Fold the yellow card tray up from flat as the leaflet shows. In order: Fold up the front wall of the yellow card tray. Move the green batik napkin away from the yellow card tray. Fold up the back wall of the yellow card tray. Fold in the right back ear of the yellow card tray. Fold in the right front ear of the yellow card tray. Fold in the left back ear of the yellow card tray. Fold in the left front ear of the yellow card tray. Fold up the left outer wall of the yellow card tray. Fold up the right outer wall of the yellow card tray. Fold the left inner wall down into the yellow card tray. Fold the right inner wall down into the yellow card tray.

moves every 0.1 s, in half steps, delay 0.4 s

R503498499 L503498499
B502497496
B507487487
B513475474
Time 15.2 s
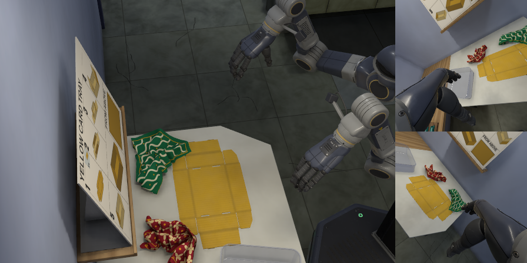C553 R547801535500600500413500451096t515488623i521606624m504606625r487607622l472604602e599817569 L581803442500600500587500549096t515512623i521394624m504394625r487393622l472396602e639819463

B518464462
B522455453
B525448447
B526446444
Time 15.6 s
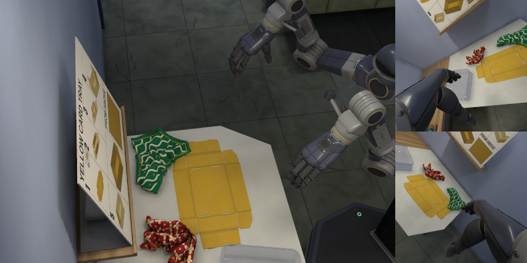C553 R545800543500600501411500455096t515488623i521606624m504606625r487607622l472604602e598816576 L576803448500600501589500545096t515512623i521394624m504394625r487393622l472396602e633819468

B525447444
B523451449
B520458456
B515468466
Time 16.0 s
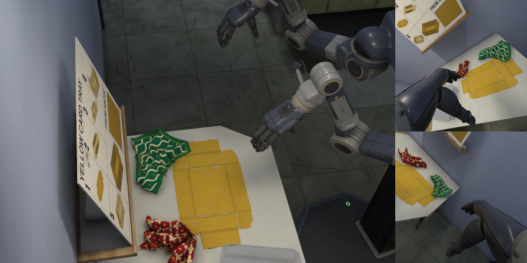C553 R537801575500600500405500467096t515488623i521606624m504606625r487607622l472604602e595817596 L555803477500600500595500533096t515512623i521394624m504394625r487393622l472396602e618819485

B510479478
hold
hold
hold
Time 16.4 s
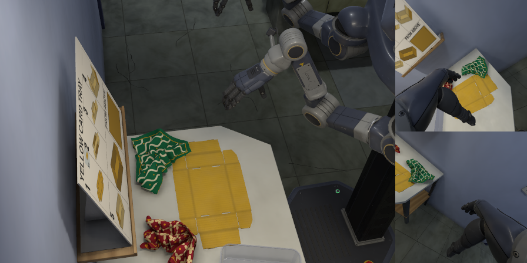C553 R535802613500600499402500483096t515488623i521606624m504606625r487607622l472604602e596816627 L537803514500600500598500517096t515512623i521394624m504394625r487393622l472396602e599819514

hold
hold
hold
hold
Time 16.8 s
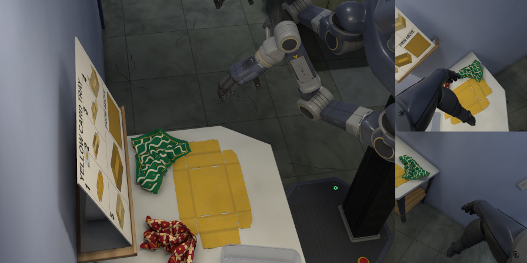C553 R536801615500600500401500484096t515488623i521606624m504606625r487607622l472604602e596816630 L536803516500600500599500516096t515512623i521394624m504394625r487393622l472396602e597819517

hold
hold
hold
hold
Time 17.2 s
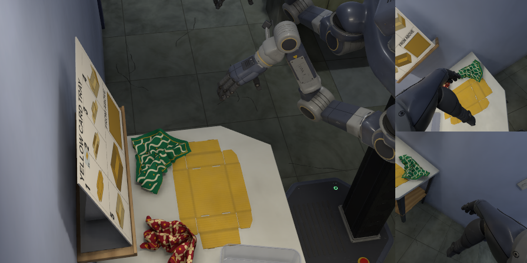C553 R535802616500600500401500484096t515488623i521606624m504606625r487607622l472604602e596816630 L536803517500600500599500516096t515512623i521394624m504394625r487393622l472396602e598819516

Li499500500m500507500r500502500
Li497500500m500533494r500520501l501508504
Li495500500m501556473r501552487l503537506
Li495500500m502551457r502563457l507561486
